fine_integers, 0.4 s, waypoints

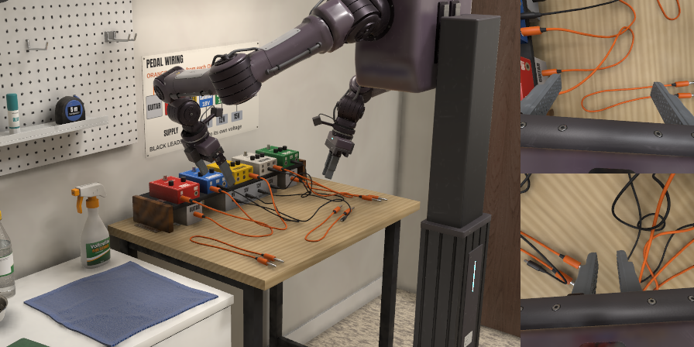R 385 -166 102, 21 23 -95, 75 -66 0, 23. L 445 264 182, -10 -46 -88, -98 21 0, 110. Base. Camera -833 1639 741, 61 -74 -28, -77 -64 1
38525,-16643,10184,-27175,-12264,-4352,2254,44494,26404,18233,17189,-21178,4326,11000,0,0,0

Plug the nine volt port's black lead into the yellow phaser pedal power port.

28901,-11028,7518,-21130,-19951,-3362,2254,44527,26434,18207,17189,-21175,4323,11000,-8,0,-2
